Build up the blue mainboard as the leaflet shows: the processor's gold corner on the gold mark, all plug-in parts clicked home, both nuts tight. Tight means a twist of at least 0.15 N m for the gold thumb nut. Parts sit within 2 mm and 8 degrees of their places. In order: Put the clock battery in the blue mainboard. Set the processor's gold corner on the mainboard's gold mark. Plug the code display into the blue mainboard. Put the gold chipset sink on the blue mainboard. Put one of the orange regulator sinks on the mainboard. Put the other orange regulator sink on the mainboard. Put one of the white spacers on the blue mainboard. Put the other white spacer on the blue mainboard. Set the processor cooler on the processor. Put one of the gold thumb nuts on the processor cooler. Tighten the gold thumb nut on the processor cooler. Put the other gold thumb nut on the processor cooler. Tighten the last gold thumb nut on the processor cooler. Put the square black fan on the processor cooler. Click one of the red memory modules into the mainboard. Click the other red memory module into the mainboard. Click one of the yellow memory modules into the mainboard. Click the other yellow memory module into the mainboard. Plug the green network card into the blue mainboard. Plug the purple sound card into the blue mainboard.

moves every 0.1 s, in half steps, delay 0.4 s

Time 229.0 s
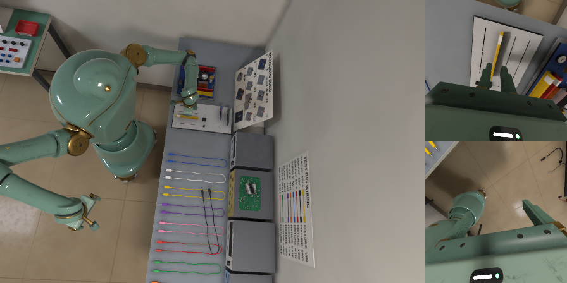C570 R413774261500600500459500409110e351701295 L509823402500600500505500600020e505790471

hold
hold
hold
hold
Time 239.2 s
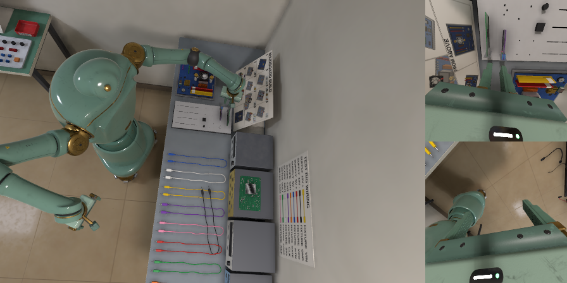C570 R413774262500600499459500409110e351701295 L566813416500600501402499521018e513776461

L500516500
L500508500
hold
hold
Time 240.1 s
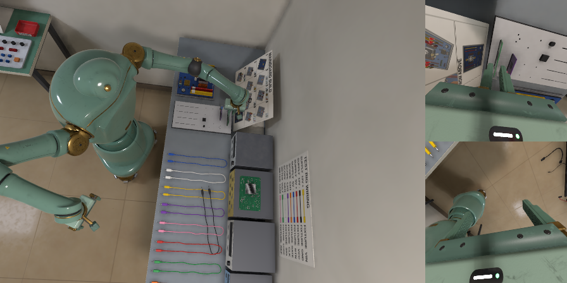C570 R413774262500600500459500409110e351701295 L571818405500600500400500506015e515777449

L498512500
L496524502
L496534500
L498536500
L500532500498500500500
L500522500
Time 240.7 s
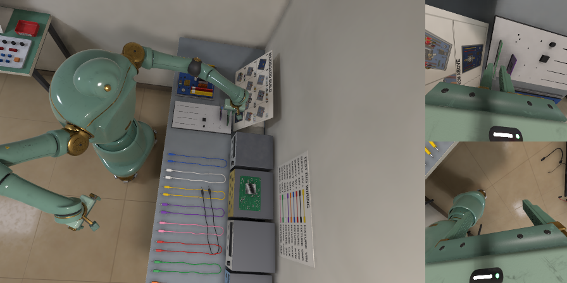C570 R413774262500600500459500409110e351701295 L570819405500600501400500505015e514777449

L498514500
hold
hold
hold
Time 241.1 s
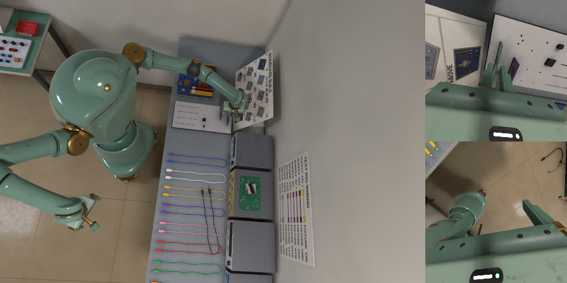C570 R413774262500600500459500409110e351701295 L570827405500600500400500505015e513781449

L500500502500500500485
hold
hold
hold
hold
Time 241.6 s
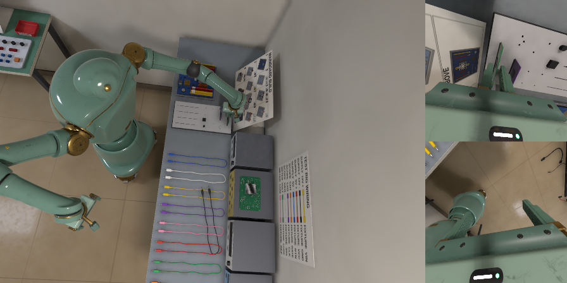C570 R413774262500600500459500409110e351701295 L570829405500600500400500505015e513782449

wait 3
L500494500
L500486500
L498474500
L496462502
L489440513
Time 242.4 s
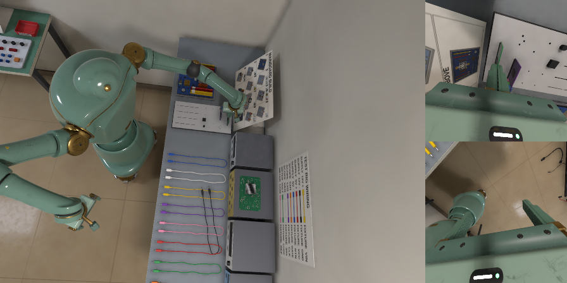C570 R413774262500600500459500409110e351701295 L570829406500600500400500505001e513782449

L479420526
L459426552
L441448572
L430476585e469492608
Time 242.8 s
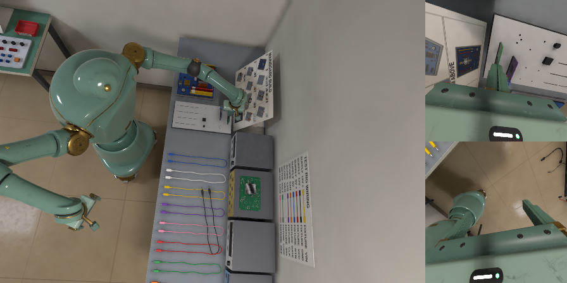C570 R413774262500600500459500409110e351701295 L570822406500600500400500505001e514780450

L427494590e457498607
L427500592e448492604
L427498590e440482601
L425500590e433478595
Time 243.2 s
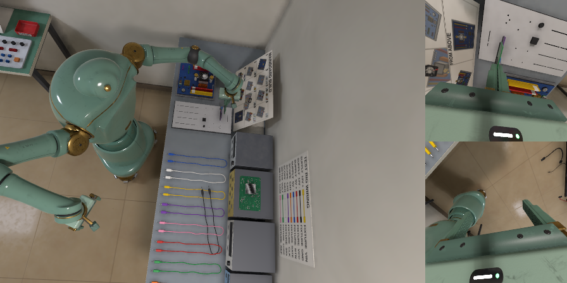C570 R413774262500600500459500409110e351701295 L560809418501600500400501505001e512774465

L427500592
L425500594
L425500592
L427500590
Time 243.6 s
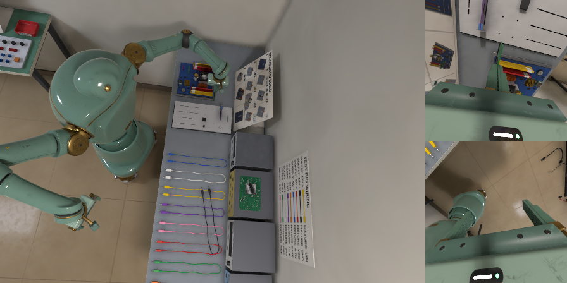C570 R413774262501600500459500409110e351701295 L545808437502600500400502505001e501772489

L427498592
L427498592
L427502590500500502500e388420525
L434520581e403452516
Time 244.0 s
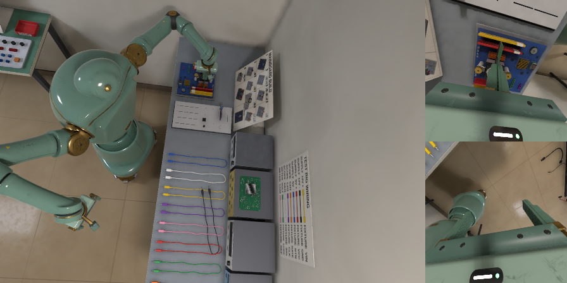C570 R413774262501600500459500409110e351701295 L529809457501600500400501505001e483762508

L445538568
L464548544
L486546518
L497534506
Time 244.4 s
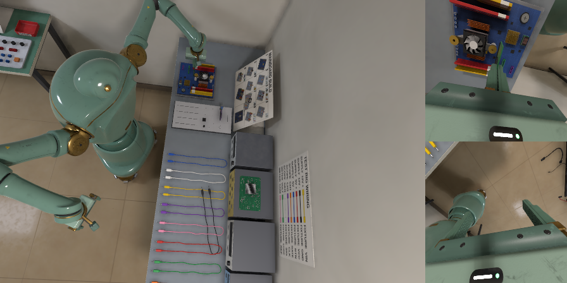C570 R413774262501600500459500409110e351701295 L514809476501600500400501505001e459742517

L498518502
L498506500
hold
L500500500
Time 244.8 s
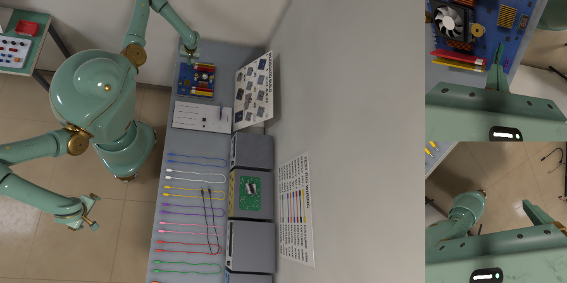C570 R413774262500600500459500409110e351701295 L508819483500600500400500506001e449739518

hold
hold
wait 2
L502502500
L502504500
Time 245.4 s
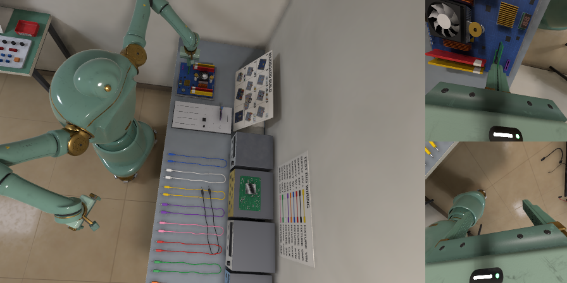C570 R413774262500600500459500409110e351701295 L508821484500600500400500505001e450740518

L502506500500502500500
L500506500
L500506500
L500506500
L500506500
L500508502
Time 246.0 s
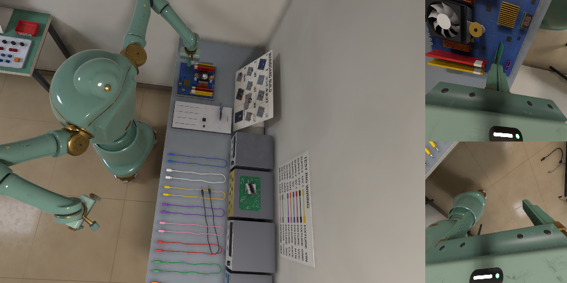C570 R413774262500600500459500409110e351701295 L508822484500600500400500506001e450740518

L500510502
L500512500
L500512500
L498514500
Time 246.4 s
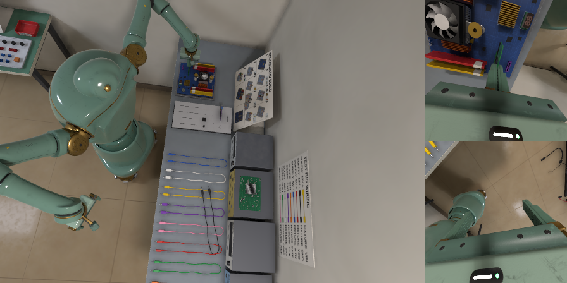C570 R413774262501600500459500409110e351701295 L508823484500600501400500506001e451741518

hold
hold
hold
L500506500
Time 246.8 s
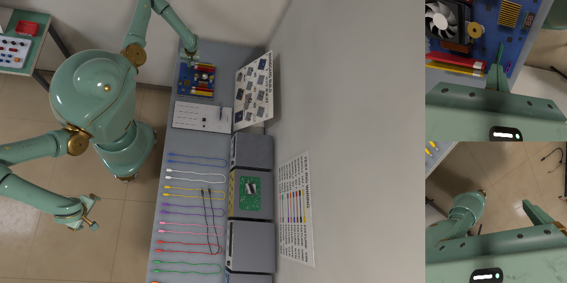C570 R413774261501600500459500409110e351701295 L508824484500600501400500506001e451741518

L500504500500500502514
L500502500500500500509
L500502500500500500500
hold
L498496500
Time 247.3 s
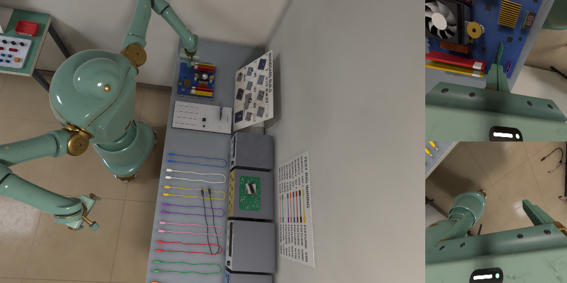C570 R413774262501600500459500409110e351701295 L508825484500600501400500506001e451741518

L498484502
L500468500
L504440496e486490499
L509420487e490490499
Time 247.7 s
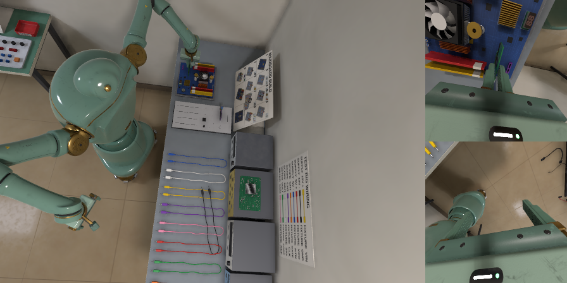C570 R413774262501600500459500409110e351701295 L508825484500600501400500506009e452741518

L526424463
L544442437
L558470418
L563490409500500500505
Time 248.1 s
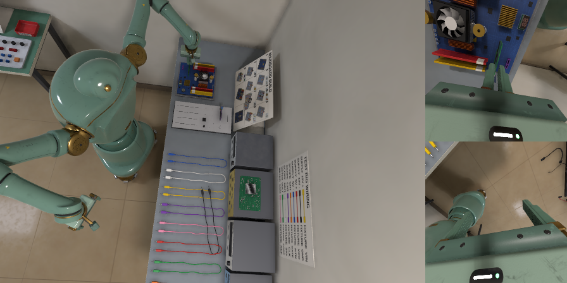C570 R413774262500600500459500409110e351701295 L509815483500600501400500506009e450739518

L565500407
L565500407
L563500409e609610429
L565500407
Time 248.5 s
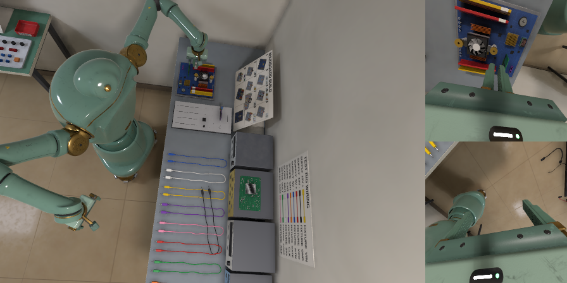C570 R413774262500600500459500409110e351701295 L519805469500600501400500506010e461742516

L565498405
L563498405
L563498405e571510406
L565500407502500498504e563502403
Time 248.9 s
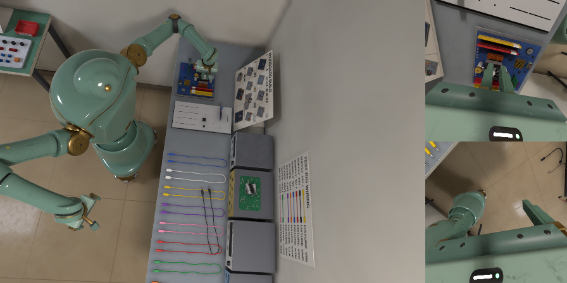C570 R414774262500600499459500409110e351701295 L533805449499600500400499506014e485765506

L565504407
L561514411
L547538431500500496497e525518427
L533558452
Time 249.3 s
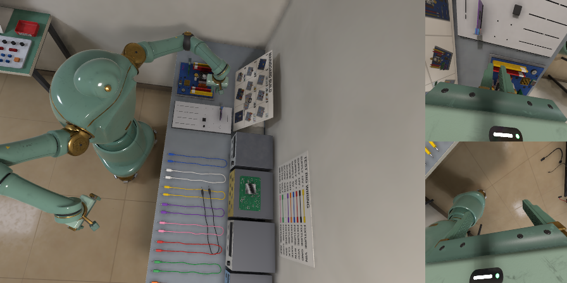C570 R413774262500600499459500409110e351701295 L546805429499600501400499506014e503773486

L518554478
L507540493
L502524500
L498516500
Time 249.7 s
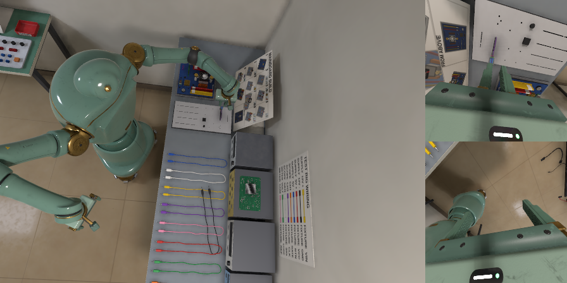C570 R413774261500600500459500409110e351701295 L558811412499600502400499506015e512775465

L498508500
hold
hold
hold
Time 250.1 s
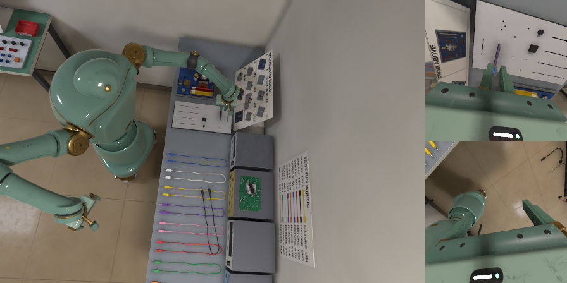C570 R413774262501600500459500409110e351701295 L559819411500600501400500506015e512780462

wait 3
L500504500
L500510500
L500518502498498500500
L500526502
L500528502
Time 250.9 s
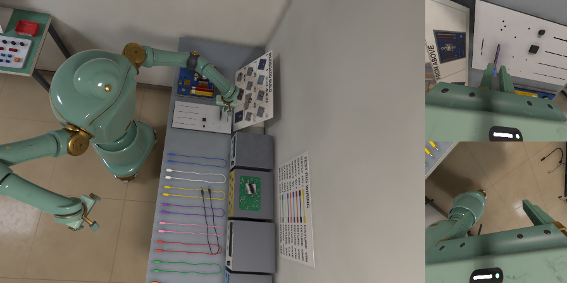C570 R413774262500600500459500409110e351701295 L559820411500600501400500506015e511781462

L500526500
L500518500
L500510500
L500504500
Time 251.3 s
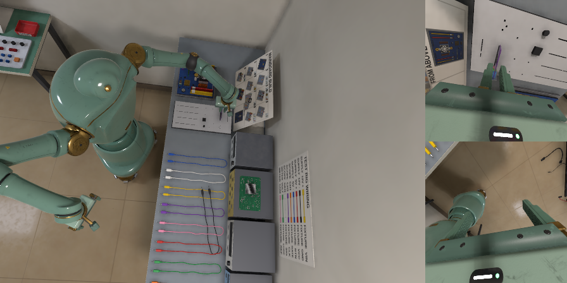C570 R413774262500600500459500409110e351701295 L559824411500600500400500505015e511783462

hold
hold
L498500500500500500485
hold
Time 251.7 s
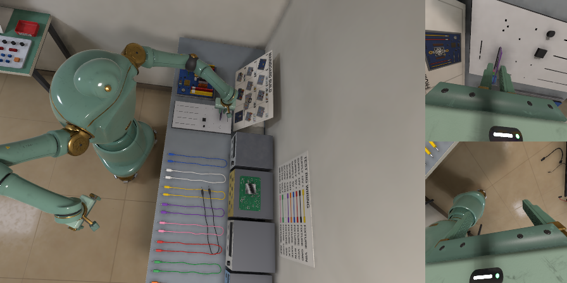C570 R413774262500600500459500409110e351701295 L560828411500600501400500505015e510786462

hold
L500498502
hold
hold
hold
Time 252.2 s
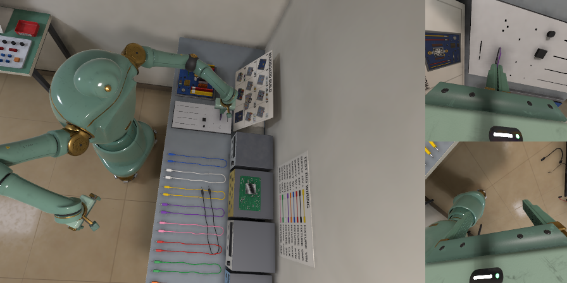C570 R413774262500600500459500409110e351701295 L559828411500600500400500505001e510786462

hold
L500494500
L500486500
L500478500
L500468500
L496442502
L493418509
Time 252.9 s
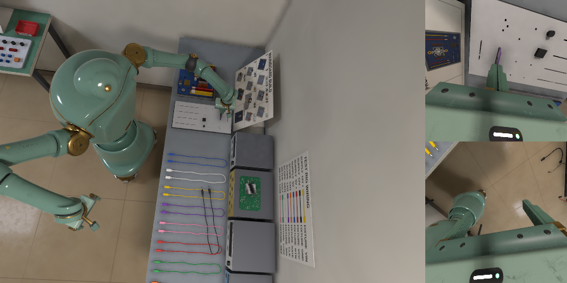C570 R413774262500600500459500409110e351701295 L559828411500600500400500505001e510786462

L480410524
L464416544
L446440566
L436468581
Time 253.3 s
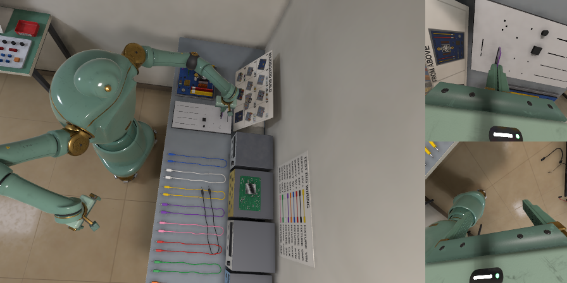C570 R414774262500600500459500409110e351701295 L559820411500600500400500505001e511781463

L431488587e449488594
L427498588
L427500588
L429500590
